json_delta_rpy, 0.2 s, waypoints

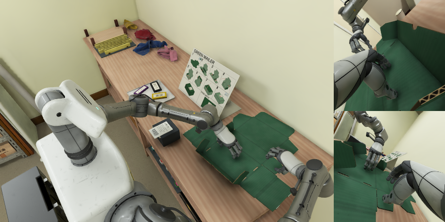R 712 -183 60, 13 50 -85, 23 82 52, 45, tips 14 20 134, 25 81 135, 6 81 135, -11 82 131. L 642 21 18, 18 -3 -98, -2 100 -3, 76, tips 11 -4 134, 25 -96 136, 6 -96 135, -11 -97 131. Base. Camera 47 -455 1016, 37 64 -68, 79 -60 -13

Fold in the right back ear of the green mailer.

{"right": {"position": {"x": 27.2, "y": -22.0, "z": -2.1}, "rotation": {"roll": -0.8, "pitch": 0.1, "yaw": -1.2}, "thumb": {"thumb_x": 0.2, "thumb_y": -0.7, "thumb_z": 0.1}, "index": {"index_x": -0.1, "index_y": -0.3, "index_z": 0.8}, "middle": {"middle_x": 0.0, "middle_y": 0.1, "middle_z": 0.3}, "ring": {"ring_x": 0.0, "ring_y": 0.1, "ring_z": 0.0}}, "left": {"position": {"x": 0.4, "y": 0.8, "z": -19.6}, "rotation": {"roll": 2.6, "pitch": 0.1, "yaw": 0.6}, "grip": 0.82, "thumb": {"thumb_x": 0.0, "thumb_y": 0.5, "thumb_z": 0.5}, "index": {"index_x": 1.5, "index_y": -14.3, "index_z": -1.6}, "middle": {"middle_x": 0.0, "middle_y": 0.4, "middle_z": 0.0}, "ring": {"ring_x": 0.0, "ring_y": 0.4, "ring_z": 0.0}}, "base": {"forward": 0.0, "left": -0.1, "turn_left": 0.0}}
